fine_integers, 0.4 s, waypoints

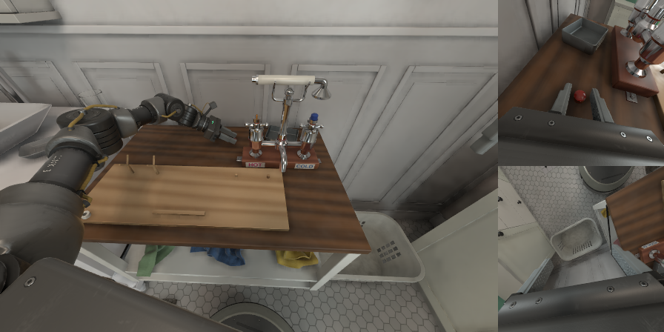R 473 -360 272, 0 0 -100, 0 100 0, 110. L 709 258 22, 27 -80 -53, -95 -32 0, 36. Base. Head 16 44. Camera 129 23 458, 69 20 -70, 27 -96 0
47314,-35970,27166,5,31384,43,11000,70856,25822,2152,18996,-13668,10533,3563,0,0,0,2786,7711

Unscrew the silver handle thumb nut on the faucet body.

47288,-35980,27169,5,31381,45,11000,68994,23565,16863,14648,-17047,8103,3563,0,0,-1,2781,7709
